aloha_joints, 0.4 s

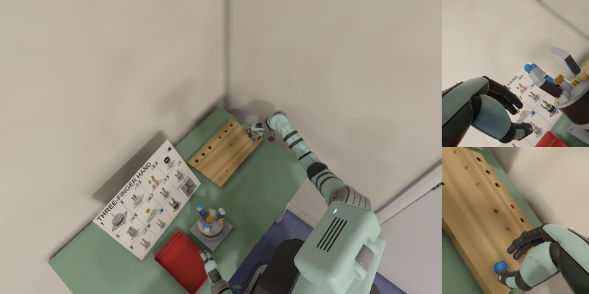R joints 24 38 24 69 70 -85 -8, 511 -534 857, 0 0 -100, 99 11 0, 28, tips 12 19 104, 20 59 105, 6 60 106. L joints 44 62 -85 141 -21 -77 119, 379 94 955, 62 -32 -72, -64 32 -70, 24, tips 13 -21 104, 18 -58 105, 4 -58 105. Torso joints 282. Base. Camera 196 250 2086, 30 -44 -85, -84 -54 -1
[0.767, 1.074, -1.480, 2.453, -0.365, -1.345, 2.081, 0.30, 0.013, -0.021, 0.104, 0.018, -0.058, 0.105, 0.004, -0.058, 0.105, 0.417, 0.667, 0.422, 1.210, 1.218, -1.488, -0.131, 0.34, 0.012, 0.019, 0.104, 0.020, 0.059, 0.105, 0.006, 0.060, 0.106, 0.282, 0.000, 0.000, 0.000]

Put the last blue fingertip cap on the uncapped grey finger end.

[0.767, 1.074, -1.480, 2.453, -0.366, -1.345, 2.081, 0.30, 0.013, -0.021, 0.104, 0.018, -0.058, 0.106, 0.004, -0.058, 0.105, 0.416, 0.659, 0.419, 1.186, 1.202, -1.452, -0.164, 0.35, 0.012, 0.019, 0.104, 0.020, 0.059, 0.105, 0.006, 0.060, 0.106, 0.283, 0.000, 0.000, 0.000]
